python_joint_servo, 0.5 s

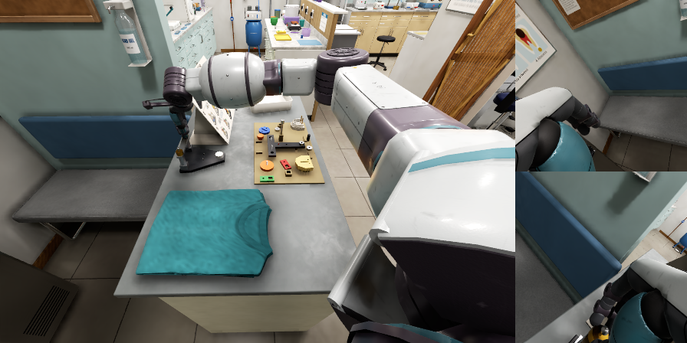R joints 108 53 -93 93 53 -68 72, 849 -346 112, 1 2 -100, 92 -39 0, 16, tips 21 39 153, 34 75 154, 8 75 154. L joints 107 39 -45 106 61 -111 49, 720 174 467, 1 0 -100, -100 0 -1, 119, tips 22 14 152, 30 -130 154, 6 -130 154. Torso joints 484. Base. Head -47 45. Camera 169 -60 569, 48 -51 -71, -73 -68 0
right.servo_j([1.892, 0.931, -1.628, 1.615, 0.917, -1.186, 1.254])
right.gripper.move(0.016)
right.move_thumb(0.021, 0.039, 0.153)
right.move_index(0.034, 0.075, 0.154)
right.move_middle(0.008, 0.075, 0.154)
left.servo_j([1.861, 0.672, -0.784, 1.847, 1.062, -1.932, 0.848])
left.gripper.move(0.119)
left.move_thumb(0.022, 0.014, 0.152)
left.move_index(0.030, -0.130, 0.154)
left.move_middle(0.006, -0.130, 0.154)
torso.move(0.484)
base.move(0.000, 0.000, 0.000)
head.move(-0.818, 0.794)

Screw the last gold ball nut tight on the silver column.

right.servo_j([1.873, 0.682, -1.590, 1.369, 0.959, -1.813, 2.073])
right.gripper.move(0.001)
right.move_thumb(0.024, 0.057, 0.147)
right.move_index(0.032, 0.065, 0.151)
right.move_middle(0.008, 0.066, 0.150)
left.servo_j([1.856, 0.674, -0.784, 1.849, 1.061, -1.930, 0.848])
torso.move(0.485)
